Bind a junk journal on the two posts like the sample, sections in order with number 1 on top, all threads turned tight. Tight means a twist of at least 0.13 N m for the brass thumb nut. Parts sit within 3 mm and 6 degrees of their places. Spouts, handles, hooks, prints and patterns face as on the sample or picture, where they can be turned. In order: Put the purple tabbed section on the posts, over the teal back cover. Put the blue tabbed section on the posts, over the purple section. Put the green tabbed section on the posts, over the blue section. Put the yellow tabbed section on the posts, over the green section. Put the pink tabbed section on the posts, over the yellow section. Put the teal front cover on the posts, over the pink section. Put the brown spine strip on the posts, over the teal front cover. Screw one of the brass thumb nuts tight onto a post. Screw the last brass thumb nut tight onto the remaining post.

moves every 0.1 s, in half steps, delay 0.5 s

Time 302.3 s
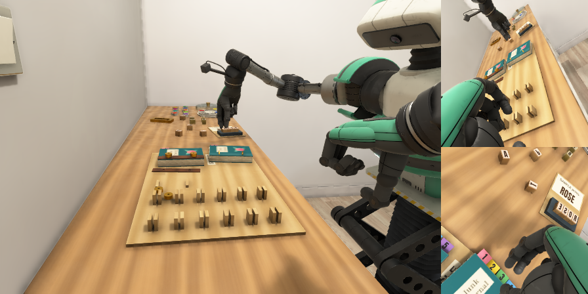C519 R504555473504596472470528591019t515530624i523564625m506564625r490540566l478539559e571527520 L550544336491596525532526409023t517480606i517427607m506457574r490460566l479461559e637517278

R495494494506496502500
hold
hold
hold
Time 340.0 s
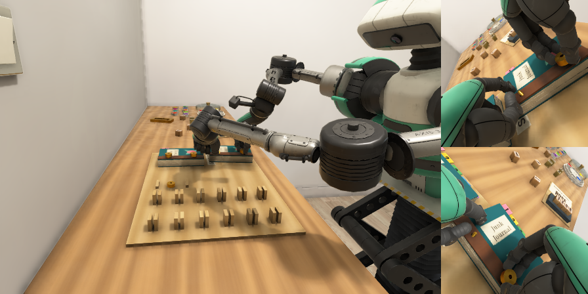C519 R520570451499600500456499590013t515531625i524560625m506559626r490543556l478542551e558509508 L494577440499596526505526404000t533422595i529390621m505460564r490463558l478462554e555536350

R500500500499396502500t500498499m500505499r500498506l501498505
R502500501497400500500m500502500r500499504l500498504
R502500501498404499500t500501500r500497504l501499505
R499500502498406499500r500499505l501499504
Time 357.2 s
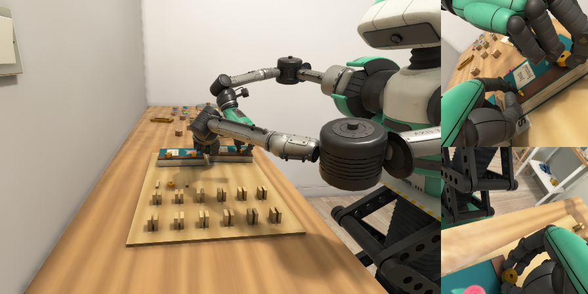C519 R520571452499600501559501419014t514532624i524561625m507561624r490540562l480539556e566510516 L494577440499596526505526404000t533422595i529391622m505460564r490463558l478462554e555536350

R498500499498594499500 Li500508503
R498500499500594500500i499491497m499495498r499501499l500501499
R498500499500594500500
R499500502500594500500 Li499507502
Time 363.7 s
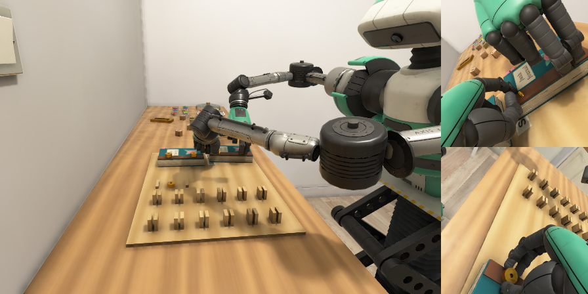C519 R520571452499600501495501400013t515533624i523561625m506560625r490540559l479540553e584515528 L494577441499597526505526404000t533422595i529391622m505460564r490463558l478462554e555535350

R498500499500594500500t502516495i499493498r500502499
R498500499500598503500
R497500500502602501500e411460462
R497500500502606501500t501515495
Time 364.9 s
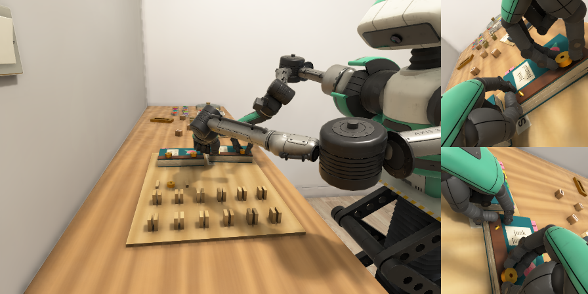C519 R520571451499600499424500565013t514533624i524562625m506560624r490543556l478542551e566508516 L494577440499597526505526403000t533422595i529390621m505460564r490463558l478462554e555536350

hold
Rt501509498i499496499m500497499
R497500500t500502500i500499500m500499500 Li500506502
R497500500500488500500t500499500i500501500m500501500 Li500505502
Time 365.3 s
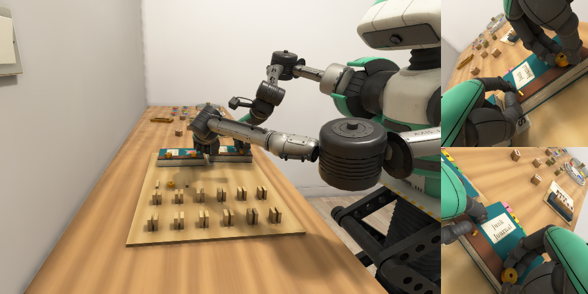C519 R520571452499600499458500591013t514533624i524562625m506560624r490543556l478542551e558506507 L494577440499597526505526403000t533422595i529390621m505460564r490463558l478462554e555536350

R498500499500448500500t500499500i500502500m500501500 Li500505502
R498500499500412500500t501499500i500503500m500502500
R500500500500396500500t500498500i500503500m500502500e575518570 Li500507502
R502500501500394500500t500497499m500503499
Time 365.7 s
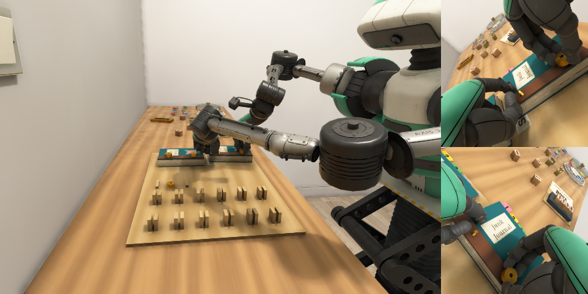C519 R520571452499600500458500591013t514533624i524562625m506560624r490543556l478542551e558506507 L494577440499597526505526403000t533422595i529390622m505460564r490463558l478462554e555536349

R501500498499394502500
R501500498499396502500t500498500m500502500r500498503l500498503
R502502501500400500500r500497504l500499503
R502500501498402499500i500501500m501501501r500498507l501498506
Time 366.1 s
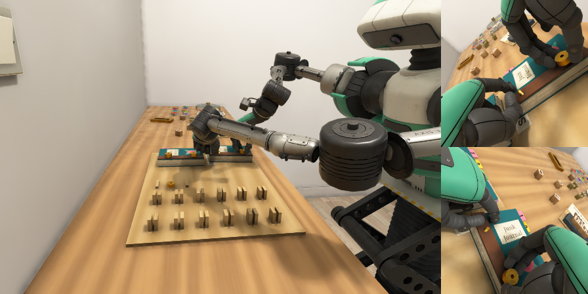C519 R520571451499600500429499570018t514530625i524564625m505562625r490543556l478542551e564507514 L494577440499597526505526404000t533422595i529389622m505460564r490463558l478462554e555536349

R500500500497406500500t501500500l500500503 Li500506501
R500500500497408500500r500500504l500500503
R499500502498408499500l500500502
R497500500498408499500r500500502 Li500507502
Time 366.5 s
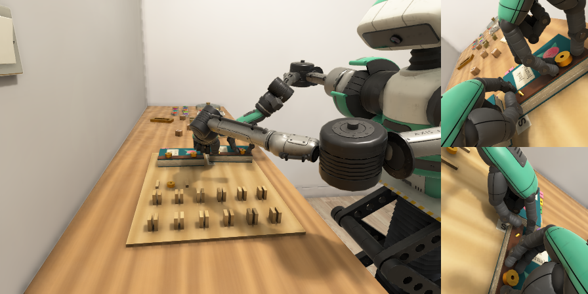C519 R520571451499600501400499499023t514527624i524566625m506565624r490543557l478541552e584515528 L494577440499597526505526404000t533422595i529390621m505460564r490463558l478462554e555536349

R498500499498406499500e455478486
R500500500498400499500l500500501 Li500508503
R500498500498394499500m500501500e426468469
R500500500498394499500l501499501
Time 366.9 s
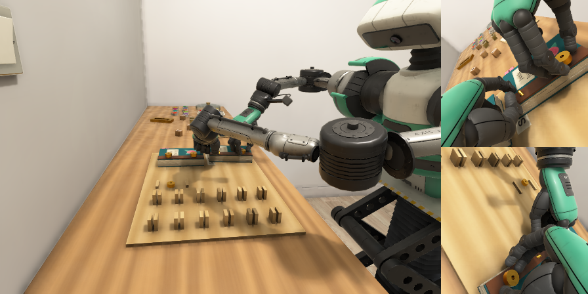C519 R521571451499600502425500434024t515527624i524567625m506566625r490540564l478540557e594520531 L494577440499597526505526403000t533422595i529390621m505460564r490463558l478462554e555536349

R498498499500394500500 Li500507503
R500500500500394500500e418482443 Li499506503
R500500500500394500500
R499500502502394501500e431484435 Li499506502
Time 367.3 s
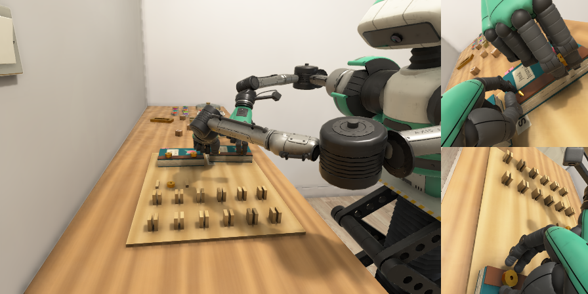C519 R520571452499600501486501401024t515527624i524567625m506566625r490540565l478540558e586516529 L494577440499597525505525403000t533422595i529391621m505460564r490463558l478462554e555535350

R499500502502394501500 Li500506502
R500500500503394500500e452488441
R500502500503414500500
R500500500503454500500
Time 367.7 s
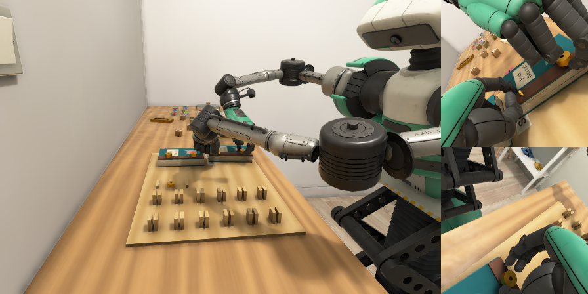C519 R520571452499600500553501415025t515527624i524567625m506567625r490540566l479539559e568511518 L494577440499597526505526403000t533422595i529390621m505460564r490463558l478462554e554536349

hold
Li499506502
R499500502
Rt500505500i500496500m500496500 Li499506501
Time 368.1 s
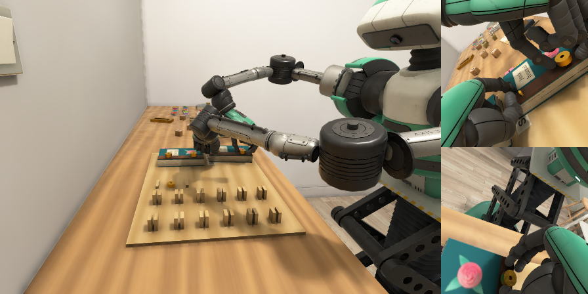C519 R521571452499600499599501488025t515527624i524567625m506567625r490540566l479539559e556509506 L494577440499597526505526403000t533422595i529390622m505460564r490463558l478462554e555536349

R499500502 L500508500
Rt500502500i500496500m500495500 L500510500
Rt500502499i500501500m499500500 Li499507502
R499500502500520500500t501507498i499499499m500499499r500500499l500500499 Li500506502
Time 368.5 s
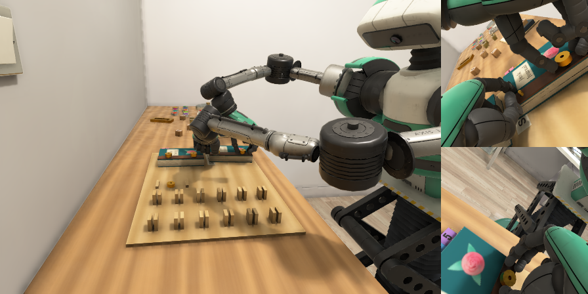C519 R521571452499600500600501508025t515527624i524567625m506567625r490540566l479539559e554509503 L494577440499597526505526404000t533422595i529390622m505460564r490463558l478462554e555536349

R499500502499560502500t501513496i499496499m500496498r500500497l500500497e521502529
R499500502499592502500t502517495i499494498m500494497l501500497 Li500506503
R502498501498606499500r500500497e551508559
R502498501498608499500i499494498m500495498r500500497l501501498 Li499508503
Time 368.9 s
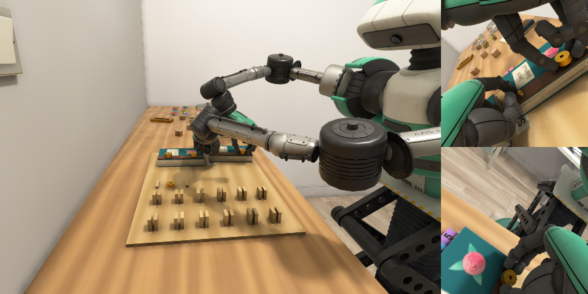C519 R520571452499600500600501508018t515529625i524562625m506562625r490540566l479539559e554509503 L494577440499597526505526404000t533422595i529390621m505460564r490463558l478462554e555536350

R501498498498606499500l500500498 Li499507503
R501498498500606500500r500500497l500500498e578512562
R500498500499608502500l500500498 L501508498
R500498500499608502500r500501497l500501498
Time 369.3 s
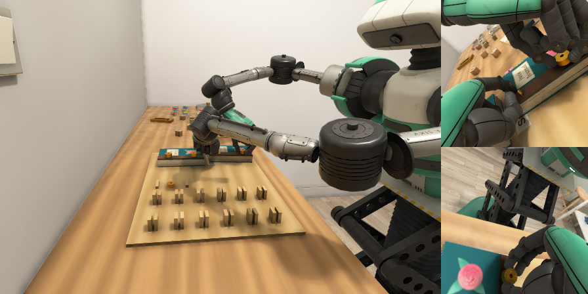C519 R520571452498600501592502460014t514532623i523562624m506561624r490540563l479539557e558509508 L494577440499597526505526404000t533422595i529390621m505460564r490463558l478462554e555536350

R501500498497606500500 Li499506502
R501500498497604500500
R501498498499600502500r499501499l500501499
R500498497500594500500
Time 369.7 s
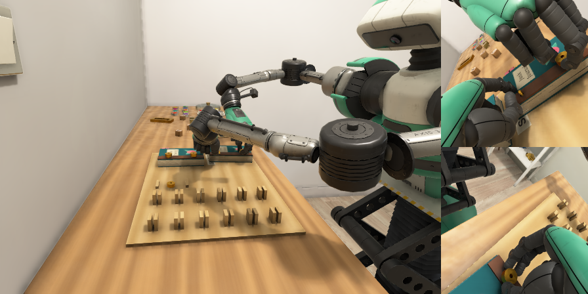C519 R520571452499600501536502407013t514532624i523561624m506561624r490540560l479539554e572512521 L494577440499596526505526404000t533422595i529390622m505460564r490463558l478462554e555536349

R498498499500592500500
R498500499499594502500r500501499l500501499
R498500499500596503500 Li500506501
R498498499502596501500e451472485
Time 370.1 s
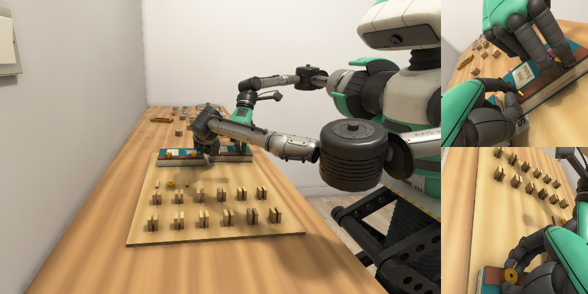C519 R520571452499600501459500409013t514533623i523562624m506561624r490541557l479540552e589518530 L494577440499597526505526404000t533422595i529390622m505460564r490463558l478462554e555536349

R498498499500600500500e425456470
R498498499502604501500 Li499507502
R497500500502606501500e393450439
R496498499502606501500
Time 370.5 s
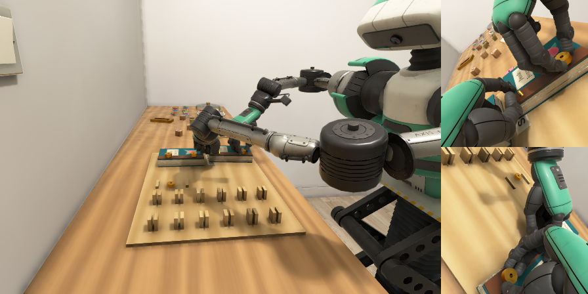C519 R520571452500600500410500456013t515533623i523562624m506561624r490542556l478542551e594520531 L494577440499597526505526404000t533422595i528390621m505460564r490463558l478462554e555536349

R496498502502606501500e408464420 Li500506503
R496498502503606500500
R496498502503580500500 Li500508503
R497498500502538501500
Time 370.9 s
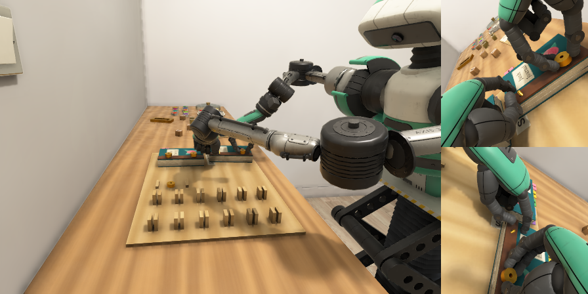C519 R520571452500600500404500528013t515533623i523562624m506561624r490542556l478542551e580513526 L494577440499597526505526404000t533422595i528390621m505460564r490463558l478462554e555535350

hold
Li500508503
Rm499496499r500501500 Li500508503
Rt501507498i500497499m500498499
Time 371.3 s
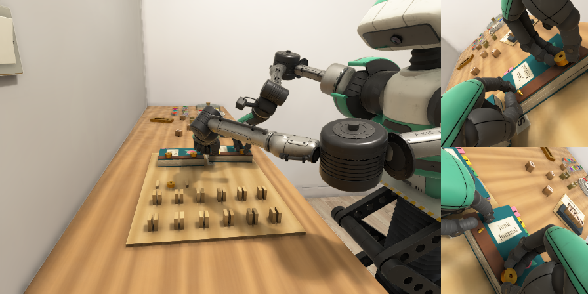C519 R520571452499600500450500587013t515533624i523561624m506561624r490542556l478542551e561505511 L494577440499597526505526404000t533422595i528389621m505460564r490463558l478462554e555536349

Rt500499500i500501500m501500500r500499500
Rm501501500r500499500
R497498500t500499500i500502500m500502500
Rt500499500i500502500m500502500
Ri500501500
Rm500501500
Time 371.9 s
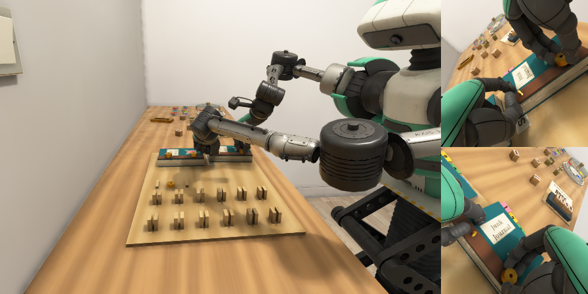C519 R520571452499600500459500591014t514532624i524562624m506561624r490543556l478542551e558506507 L494577440499597526505526404000t533422595i529390621m505460564r490463558l478462554e555536349

hold
R498500499501472498500
R498502499501430498500e539500542 Li500509502
R500502500498404499500t501499500m500501500r500500501l500499501
R503500500497396500500r500499502
R503500500499394502500l500500501
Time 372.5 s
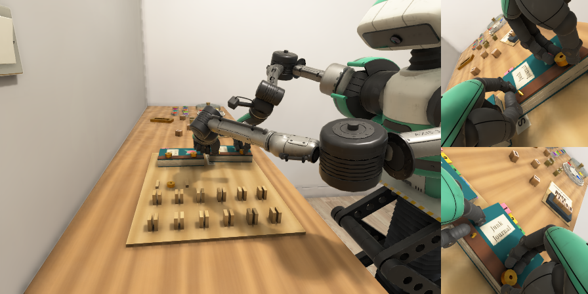C519 R520570452499600500459499591019t514529624i524564624m507563624r490542556l478542551e558506507 L494577440499597526505526404000t533422595i529390621m505460564r490463558l478462554e555536349

R500500500500394500500t500499500i500501500m500501500r500499504l501499504 Li500509503
R500500500500396500500i500502501m500502501r500499504l501499503
R500500500499400502500i500502501l500499502
R500500500497402500500i500502501r500500502l501498503
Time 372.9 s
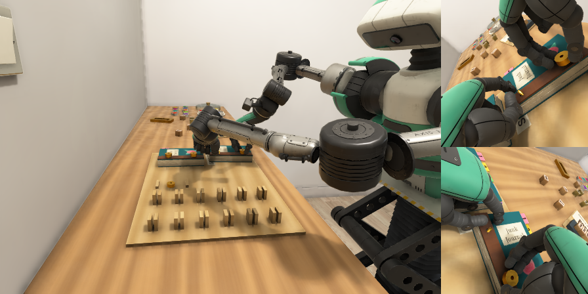C519 R519571452500600500424500565020t514529624i524564624m507564624r490542556l478542551e566506515 L494577440499597526505526404000t533422595i529390621m505460564r490463558l478462554e555536349

R499500502497406500500t500499500r500500502 Li499508503
R499500502497408500500r500500502l501499503
R499498502497408500500r500500502
R500498500497408500500r500500502e468484493
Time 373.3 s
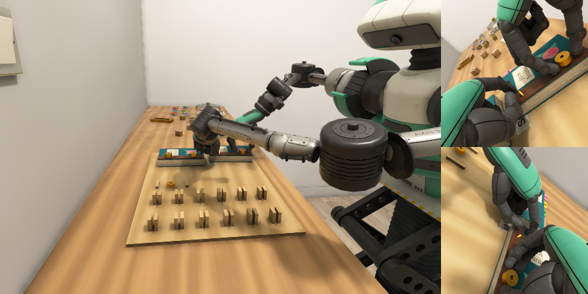C519 R520571452500600501400500492022t515528624i524565625m507566624r490540561l478540555e586516529 L494577440499597526505526404000t533422595i529391621m505460564r490463558l478462554e555536349

R500500500498402499500r500500502l500501501
R497500500498398499500e431466475 Li500508503
R497502500498394499500 Li500507503
R497498500500394500500
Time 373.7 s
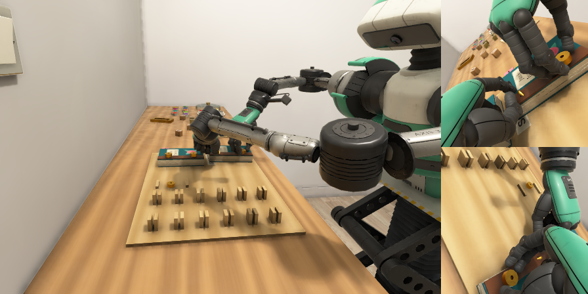C519 R520571452499600502429500429024t515527624i524567626m507566625r490540563l479538558e594520531 L494577440499597526505526404000t533422595i529391621m505460564r490463558l478462554e555536349

R500500500500394500500 Li499507502
R500500500500394500500e422480441 Li499508502
R499502502500394500500 Li499507502
R499500502500394500500e436486436
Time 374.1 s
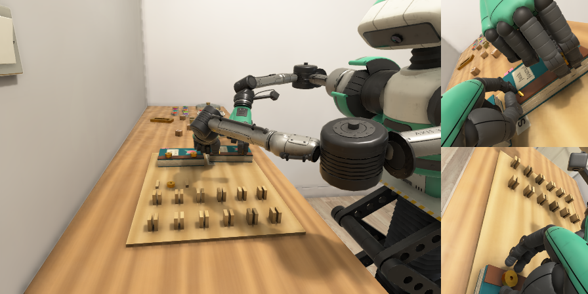C519 R521571452499600501494501400025t515527624i524567626m507566625r490540566l479539559e584515528 L494577440499597526505526404000t533422595i529391622m505460564r490463558l478462554e555536349

R500502500503394500500
R500500500503396500500e455488443
R500502503503430500500
R499500502502472501500
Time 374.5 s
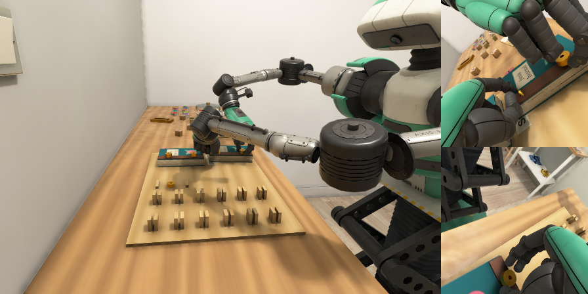C519 R520570452499600500567501426025t515527624i524567626m507566625r490540566l479539559e567510517 L494577440499597526505526404000t533422595i529391622m505460564r490463558l478462554e555536349

R499500502
hold
Ri500498499m500499500
Rt500504500i500494499m500495500 L498512499
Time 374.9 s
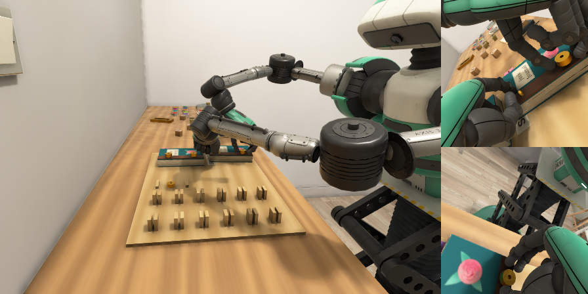C519 R520570452499600499599501486025t515527624i524567626m507566625r490540566l479539559e555508504 L494577440499597526505526404000t533422595i529390622m505460564r490463558l478462554e555536349

R497502500i500495500 L500514500
Rm500495500 Li499507502
Rt500498500i500496500m500495500
Ri500501500m500495500
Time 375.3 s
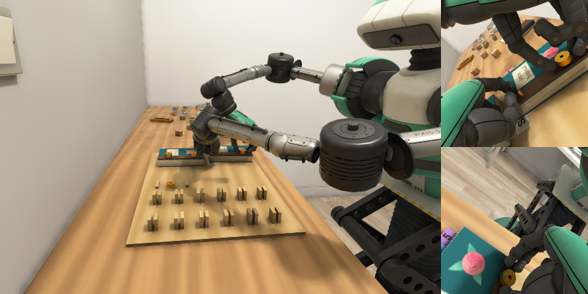C519 R520570452499600500600501508025t515527624i524567626m507566625r490540566l479539559e554508503 L494577440499597526505526404000t533422595i529390621m505460564r490463558l478462554e555536349

R499502502500502500500t501504499i500498499m499498499
R497502500500536500500t502521494i498490497m499492496r500500498l500500498
R496502502500578500500t504534486i497483493m499485491r500500497e526504535
R498500503498600499500t503527489i498486494m499487493r500500497l501500497 L500512500i499508503
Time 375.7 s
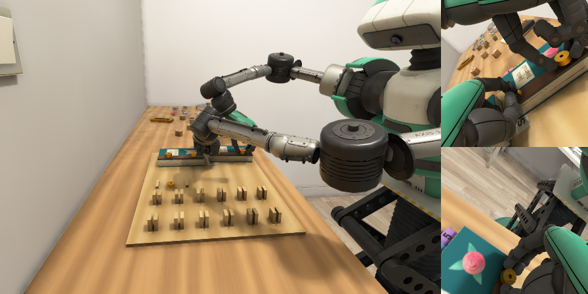C519 R520571452499600500600501507017t515530624i524562625m507561625r490540566l479539559e554508503 L494577440499596527505527404000t533422595i529390621m505460564r490463558l478462554e555536349

R499500502500604500500t504529488i497484494m499485493r500500497
R500500500500572500500t505532485i497483493m498484491r500500497l501501498
R500498500498530499500t506536482i496481492m498482490r500500497l500500498
R500500500r500500497l500500498
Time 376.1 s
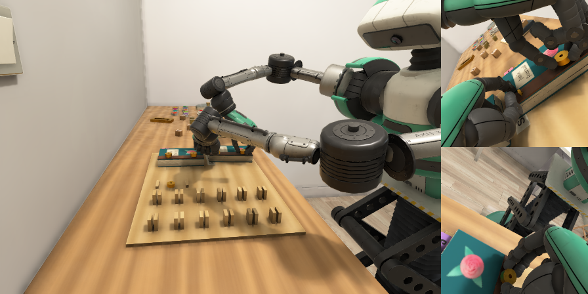C519 R520571452499600500599501489013t515532623i524560625m506559625r490540565l479539558e555508504 L494578440499596527505527404000t533422595i529389621m505460564r490463558l478462554e555536349

Rm498484492l500500498 Li499509503
Rr500501497l500501498
R499500502499512502500t508533484i498482492m499488493l500501498e508494506
R500502500500526500500t509535482i498478490m503496498
